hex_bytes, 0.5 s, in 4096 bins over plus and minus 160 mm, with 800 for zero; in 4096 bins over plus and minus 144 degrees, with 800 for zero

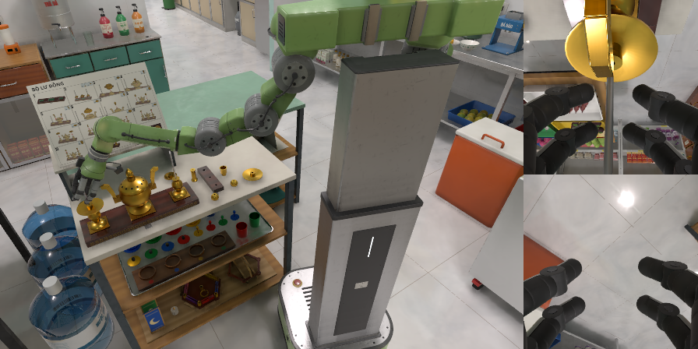R 667 690 1373, 6 97 24, -97 0 24, 45, tips 18 -31 147, 18 31 147, -18 30 147, -18 -31 147. L -608 728 858, -52 81 -26, 44 0 -90, 30, tips 18 25 146, 18 -21 145, -18 -19 145, -18 19 145. Base. Camera 901, -2 61 79, 100 3 0

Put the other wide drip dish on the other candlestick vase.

7FF7FB802800800800A308008008008008008008008008008008008008527D22D786283389ABEC80086282480074F8498007328478008CE846800800800
